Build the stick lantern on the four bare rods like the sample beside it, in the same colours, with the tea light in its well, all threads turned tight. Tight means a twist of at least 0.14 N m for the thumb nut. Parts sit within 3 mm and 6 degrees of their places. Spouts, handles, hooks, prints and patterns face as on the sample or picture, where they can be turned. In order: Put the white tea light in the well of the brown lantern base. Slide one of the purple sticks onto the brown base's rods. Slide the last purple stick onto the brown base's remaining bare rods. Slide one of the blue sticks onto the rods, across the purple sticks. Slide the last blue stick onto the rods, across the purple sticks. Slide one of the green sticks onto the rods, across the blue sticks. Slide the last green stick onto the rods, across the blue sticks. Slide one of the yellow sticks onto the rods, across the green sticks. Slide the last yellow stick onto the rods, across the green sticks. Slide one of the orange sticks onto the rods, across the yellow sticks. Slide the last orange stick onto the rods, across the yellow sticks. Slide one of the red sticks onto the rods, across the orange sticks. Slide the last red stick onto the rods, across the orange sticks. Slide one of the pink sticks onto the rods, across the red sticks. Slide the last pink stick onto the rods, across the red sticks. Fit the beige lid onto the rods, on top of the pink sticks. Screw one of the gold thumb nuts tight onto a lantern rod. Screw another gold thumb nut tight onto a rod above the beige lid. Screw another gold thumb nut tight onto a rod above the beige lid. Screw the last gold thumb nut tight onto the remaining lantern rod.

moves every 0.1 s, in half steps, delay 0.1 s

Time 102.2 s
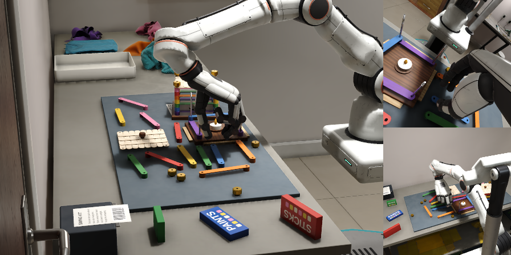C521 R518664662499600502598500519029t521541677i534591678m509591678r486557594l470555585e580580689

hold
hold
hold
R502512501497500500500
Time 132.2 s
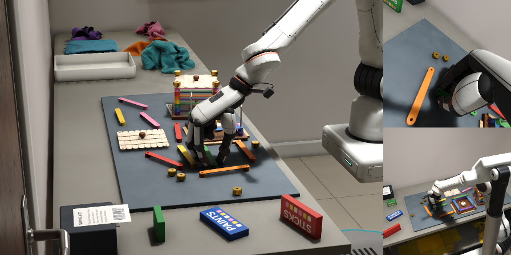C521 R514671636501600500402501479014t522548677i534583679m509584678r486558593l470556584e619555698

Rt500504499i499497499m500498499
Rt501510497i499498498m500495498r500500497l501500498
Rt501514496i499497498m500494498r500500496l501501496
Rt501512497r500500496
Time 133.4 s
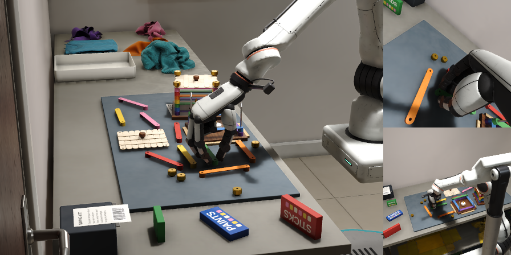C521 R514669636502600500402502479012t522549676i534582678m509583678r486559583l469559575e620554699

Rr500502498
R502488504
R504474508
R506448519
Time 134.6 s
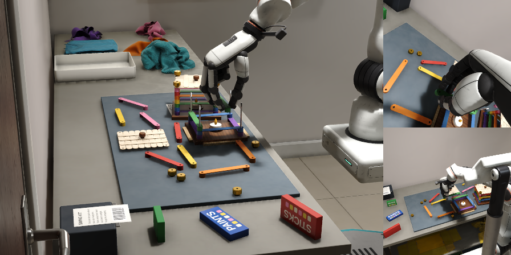C521 R524639663501600501402501481012t522549677i534582678m509583678r486560580l469559572e644550715

R541490609502504497500
R533492591
R521496563504502498500
R511498535
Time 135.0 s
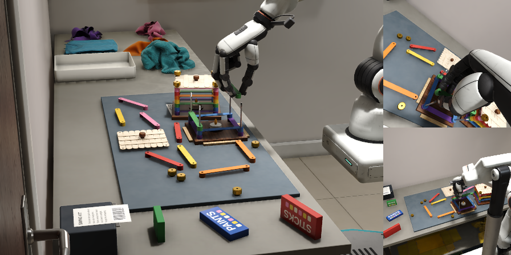C521 R532637684502600501401502484012t522549677i534582678m509583678r486560580l469559572e661553718

R507500515
hold
hold
hold
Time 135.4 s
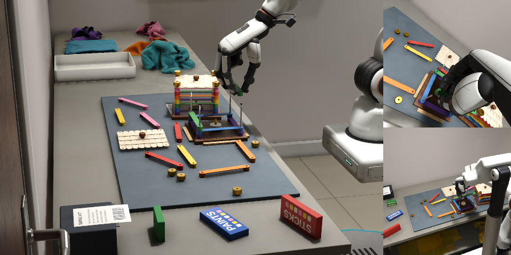C521 R533637687502600503401503484012t522549677i534582678m509583678r486560580l469559572e663553718

hold
R499500502
R499502502
hold
R500500500
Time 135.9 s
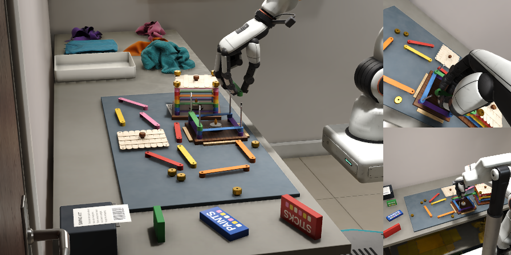C521 R533637687502600503401503484012t522549677i534582678m509583678r486560580l469559572e663553718

hold
hold
R508510499498500499500
R514520498
R511518498
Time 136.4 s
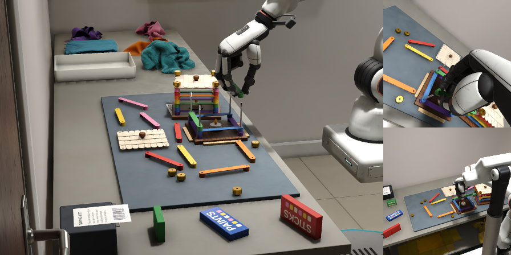C521 R534639686503600503401503484012t522549677i534582678m509583678r486560580l469559572e663553718

R503510500
R497506500
R496508499500502497500
R496508499
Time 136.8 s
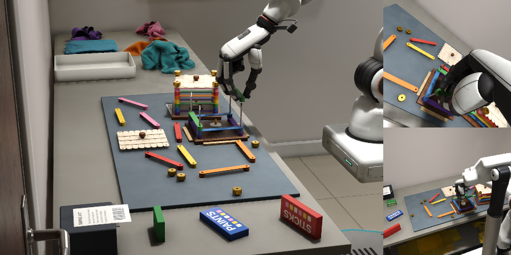C521 R535642686503600502401503484012t522549677i534582678m509583678r486560580l469559572e663553719

R497506500500500500500
R499506502
R502508501
hold
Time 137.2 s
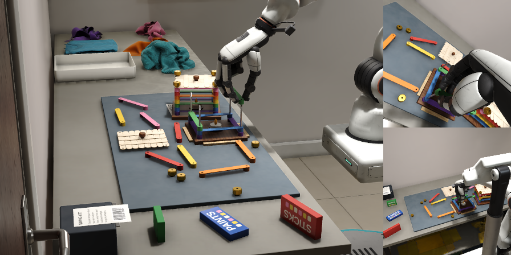C521 R534643686504600502401504485012t522549677i534582678m509583678r486560580l469559572e662553718

hold
hold
R499516502
R499536502
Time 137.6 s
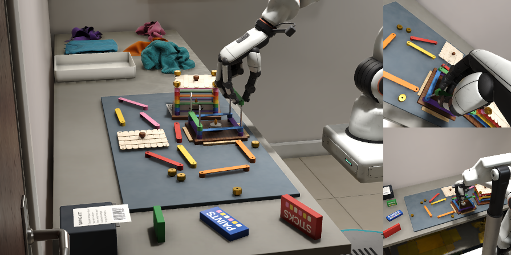C521 R534644686503600502401504484012t522549677i534582678m509583678r486560580l469559572e662553718

R502556501
R502564501
R502560501
R500544500
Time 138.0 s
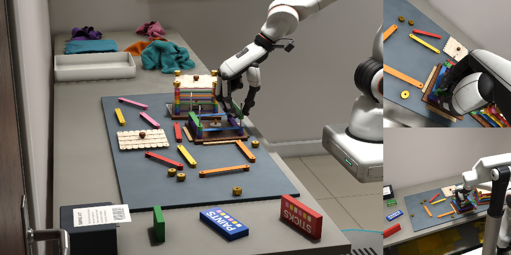C521 R534656686504600502401504484012t522549677i534582678m509583678r486560580l469559572e658552717

R500522500
hold
hold
hold
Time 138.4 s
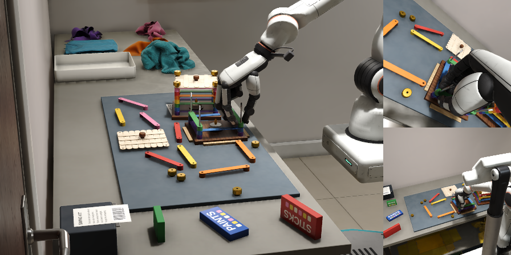C521 R534661686504600502401504484012t522549677i534582678m509583678r486560580l469559572e655551717

R500500503t501505498i500498499m500497499
R500502503t501500500i500499500m500499500
Rt500499500i500501500m500501500
R500502500t500499500i500502500m500502500
Rt500498500i500503500m500503500
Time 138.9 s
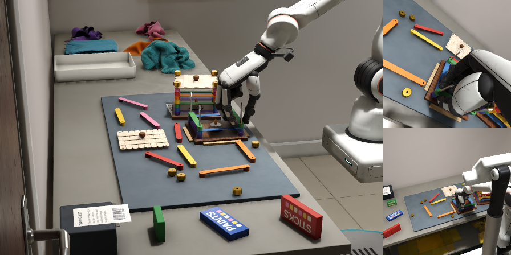C521 R534661686504600502401504484014t522547677i534582679m509584678r486560580l469559572e655551717

R500498500t500497500i500503500m500503500
R500494500t500494500i500509500m500506500r500499502l501498504
R500490500t500496500i500507500r500495505l500498504
R502472501i500504500r500498509l501497508
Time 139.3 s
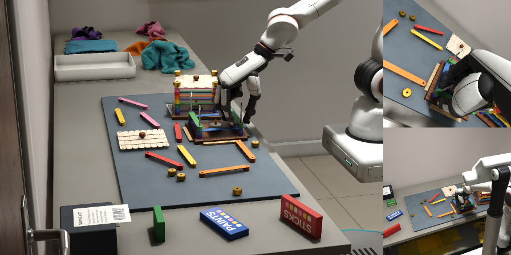C521 R534661686504600502401504485022t522544677i534587678m509588678r486560581l469559573e655551717

R500448500r500499506l501498506
R494420495r500499505l500500505
R482406484500498500500r500500503l500500502
R459428458500494500500r500500503l500500503
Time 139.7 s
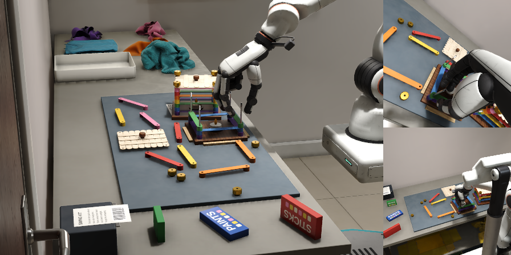C521 R534650686503600502401504485028t522542677i534591678m509591678r486557589l470556581e659552718

R437472434498492499500r500500503
R422518421498490499500r500500503l501500502
R418546418497490500500l501500501
R420562419496490502500
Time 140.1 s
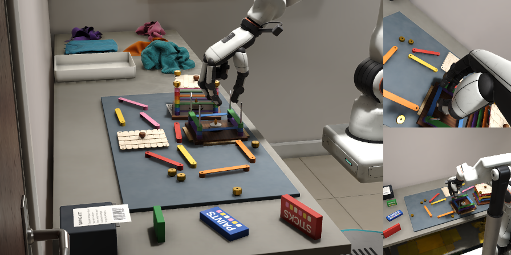C521 R521643673503600503402504479028t522542677i534591678m509591678r486556593l469556584e646550715

R422568421496490505500
R425570423496492505500
R430570427496492505500
R447558447496494505500
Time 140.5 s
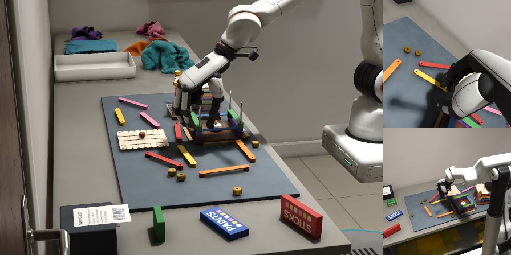C521 R504656656503600502404504472028t522542677i534591678m509591678r486557594l470556585e622553706

R469542468
R488520486
hold
R500500503
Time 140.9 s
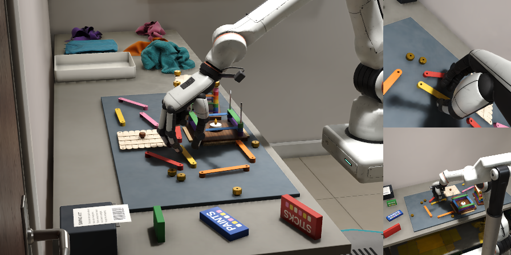C521 R496666648502600502405503470028t522542677i534591678m509591678r486557594l470556585e611557700

R500500503499498502500
hold
hold
hold
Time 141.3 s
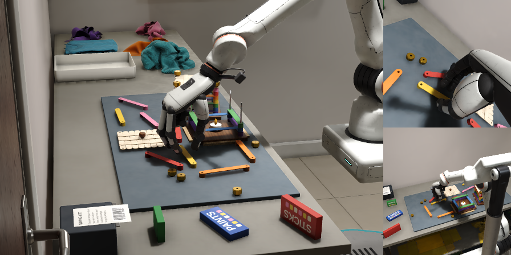C521 R496666648501600501405502469028t522542677i534591678m509591678r486557594l470556585e611557700

hold
R502496501
hold
R503496502
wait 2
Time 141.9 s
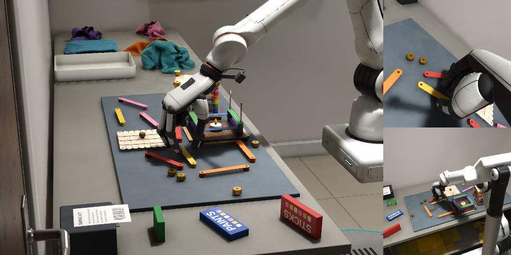C521 R496666648501600501405501469028t522542677i534591678m509591678r486557594l470556585e611557700

hold
R502510501
R502522501
R502526501
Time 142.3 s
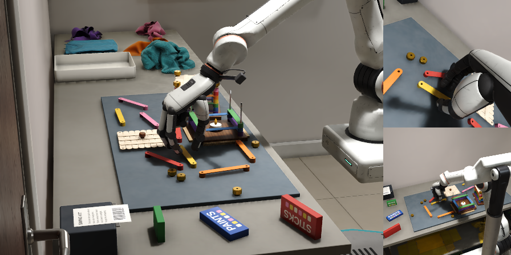C521 R496668648501600501405502469028t522542677i534591678m509591678r486557594l470556585e611557700

R502518501
hold
R502502501
hold
